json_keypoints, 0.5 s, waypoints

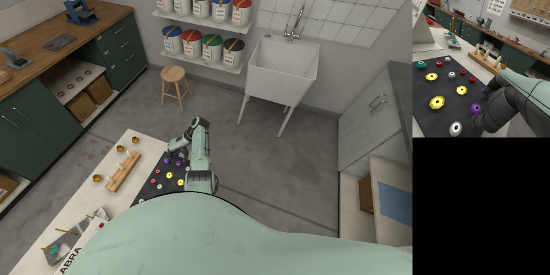R 588 -28 51, -24 10 -97, 38 93 0, 27, tips 19 24 149, 20 88 150, 8 52 90, -13 49 79. Base. Camera 97 -23 953, 53 -18 -83, -32 -95 0
{"arm": {"points": [616.7, -39.5, 167.3, 579.0, -49.5, 51.4, 596.7, -6.1, 51.4], "thumb": [19.3, 24.1, 148.8], "index": [19.7, 87.9, 150.0], "middle": [7.5, 52.2, 89.7], "ring": [-13.5, 48.5, 79.4]}, "base": [0.0, 0.0, 0.000]}

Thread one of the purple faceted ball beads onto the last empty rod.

{"arm": {"points": [616.4, -37.4, 137.9, 579.0, -47.3, 21.9, 596.5, -3.7, 22.0], "thumb": [19.0, 23.9, 148.8], "index": [19.1, 87.8, 149.9], "middle": [7.4, 52.2, 89.8], "ring": [-13.5, 48.3, 78.7]}, "base": [0.3, 0.0, 0.000]}
